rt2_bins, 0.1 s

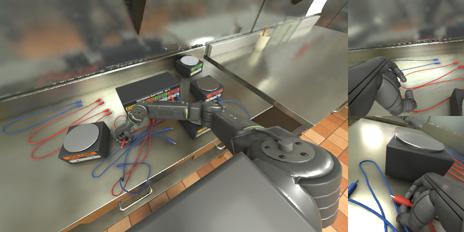R 475 32 4, -37 26 -89, 58 82 -1, 4, tips 15 27 91, 16 50 92, 5 36 63, -8 34 55, -18 32 50. L 562 361 208, 20 -51 -84, -94 -34 -2, 10, tips 15 -24 90, 14 -55 92, 5 -36 62, -8 -34 55, -18 -33 50. Base. Head -30 51. Camera 120 -37 553, 54 -32 -78, -51 -86 0

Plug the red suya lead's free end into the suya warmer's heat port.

0 128 128 137 128 128 128 255 129 131 127 129 125 126 128 128 126 128 128 126 129 128 126 128 128 128 128 128 128 225 128 128 128 128 128 128 128 128 128 128 128 128 128 128 128 128 128 128 128 128
